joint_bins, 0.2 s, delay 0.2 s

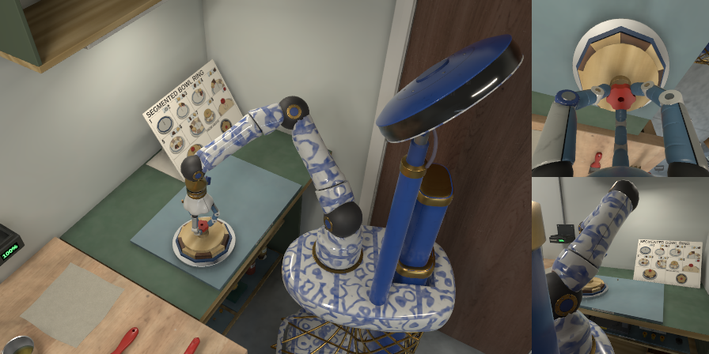R joints 55 44 72 106 -47 66 -109, 498 -29 110, 0 0 -100, -80 59 0, 34, tips 0 -24 146, 23 12 147, -21 14 146. Torso joints 537. Base. Camera 161 1000 1380, 9 -70 -70, -99 -12 -1

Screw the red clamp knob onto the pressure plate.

118 115 108 128 145 119 204 34 128 128 128 128 128 128 128 127 128 127 128 128 128
